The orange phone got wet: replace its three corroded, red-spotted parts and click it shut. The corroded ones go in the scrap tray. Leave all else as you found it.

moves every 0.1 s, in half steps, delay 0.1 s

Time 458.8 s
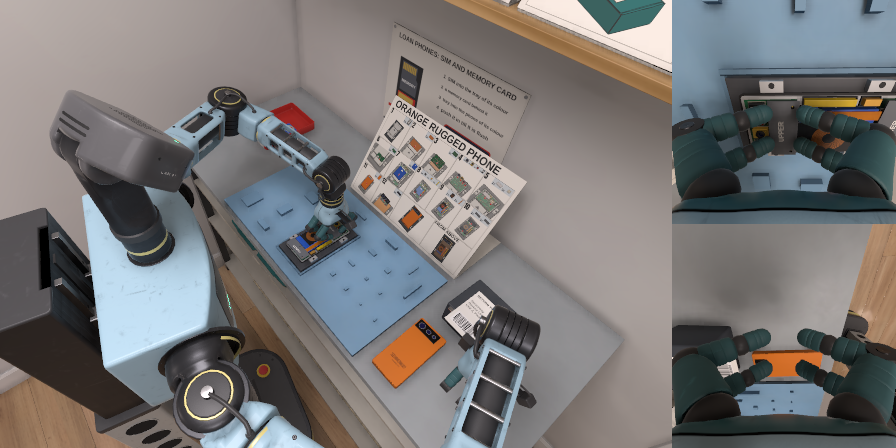C551 R561701311500600500421500439022t519481609i519519609m481519609r481480609e516645249 L495722417500600501420501440022t519519609i519481609m481482609r481519609e431653456

L499496502t500502501i500499500r500502500
L499490502m500497501r500500501
L497484500t500500501r500499500
L497482500t500499500m500499500
L497486500m500501500
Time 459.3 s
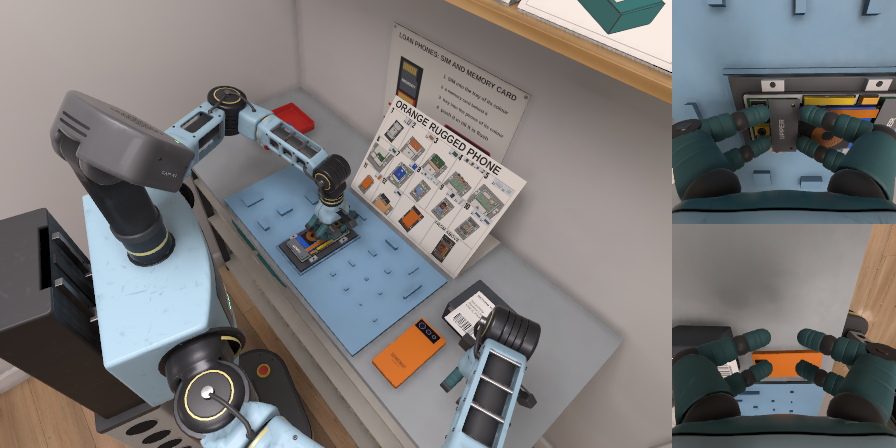C551 R561702311500600500421500439022t519481609i519519609m481519609r481480609e516645249 L495720417500600501420501440024t519521610i519480609m481479610r481520609e431652456

hold
hold
hold
hold
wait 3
R485506514500476500500t500491503i500509503m500509504r500491503
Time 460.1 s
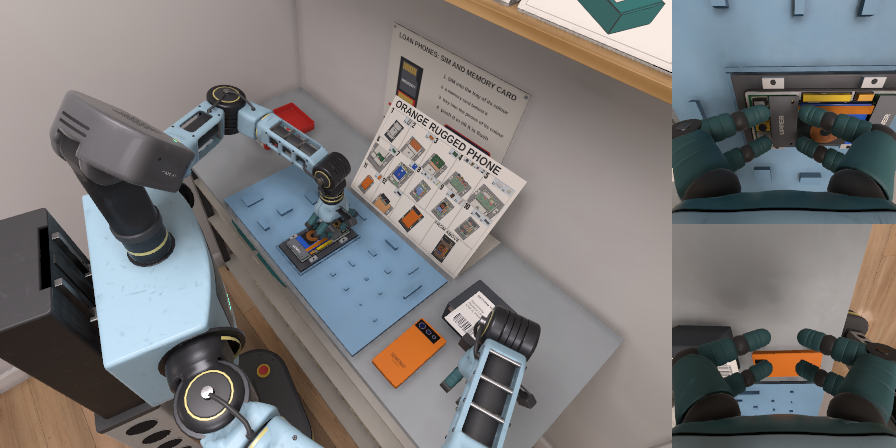C551 R561702311500600500421500439022t519481609i519519609m481519609r481480609e516645249 L495719417500600501420501440024t519520609i519480609m481480609r481520609e430652456

R473512527500450500500t500480514i500522518m500522518r500478518
R463518539500428500500t500469521i500534522m500535522r500466522
R459520544500418500500t500472517
R456522547500414500500
R455520548500414500500i500507502
